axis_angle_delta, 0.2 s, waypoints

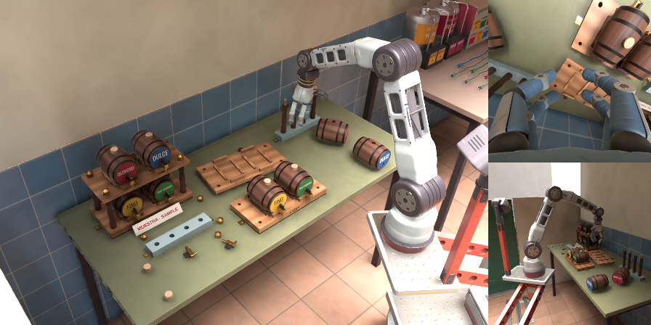R 609 -452 257, 10 -1 -100, 45 89 4, 36, tips 19 -26 147, 18 26 147, -18 26 147, -18 -26 147. Base. Camera 925 1134 1329, -5 -78 -63, -100 6 0

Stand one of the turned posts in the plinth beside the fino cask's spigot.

position: 0.8 -5.9 0.0; rotation: -0.24 -0.23 0.94 5.3; thumb: 0.0 0.0 0.0; index: 0.0 0.0 0.0; middle: 0.0 0.0 0.0; ring: 0.0 0.0 0.0
base: 0.0 0.0 0.0
